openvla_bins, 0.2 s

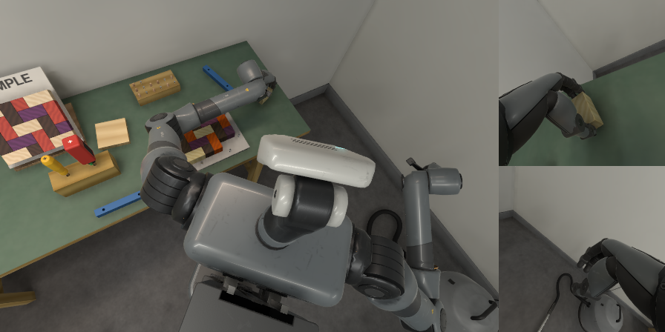R 589 50 904, -7 38 92, 82 -50 27, 33, tips 17 22 123, 26 72 124, 6 71 125, -13 40 67. L 65 -313 1089, -7 37 93, -63 71 -33, 68, tips 17 -5 124, 27 -90 125, 6 -89 124, -13 -40 64. Base. Camera 905, 10 -40 -91

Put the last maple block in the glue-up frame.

128 128 128 128 128 128 87 128 128 128 128 128 128 128 128 128 128 128 128 131 117 102 128 128 128 140 127 127 128 128 129 128 128 131 128 128 128 126 128 128 128
